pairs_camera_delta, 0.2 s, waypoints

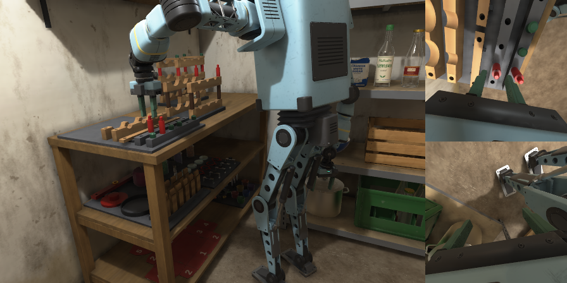R 591 253 1491, -10 96 28, -94 1 -35, 110. L -241 -105 1033, 4 95 32, 88 11 -45, 41. Base. Camera 1172, -4 -95 -32

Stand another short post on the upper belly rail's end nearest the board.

R: position x=+0 y=+0 z=+0 | L: position x=+1 y=+22 z=+7 rotation rx=+0.0 ry=+0.0 rz=+0.0 | base forward=+0 left=+0 turn_left=+0.0
